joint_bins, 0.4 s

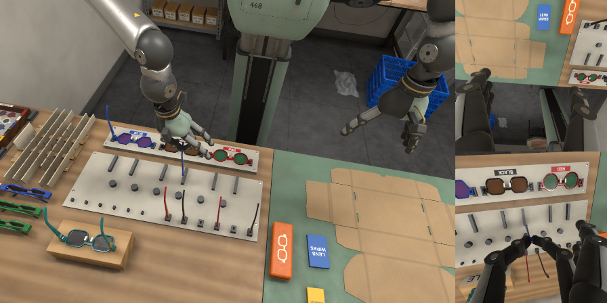R joints 100 43 -109 104 -72 13 62, 504 -194 176, -8 15 -99, 2 99 15, 0, tips 0 -8 144, 23 80 144, 0 7 146, -23 81 144. L joints 137 46 -131 113 -75 27 -121, 486 291 326, 0 0 -100, 0 -100 0, 126, tips 0 76 145, 23 -74 147, 0 -74 147, -23 -74 147. Torso joints 780. Base. Camera 991 -34 815, -61 -4 -79, -16 98 8

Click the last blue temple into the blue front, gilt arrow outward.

144 162 104 121 129 136 84 1 128 128 128 128 126 129 128 128 128 128 128 128 127 128 128 128 128 127 128 255 128 128 128 128 128 128 128 128 128 128 128 128 129 128 128 128
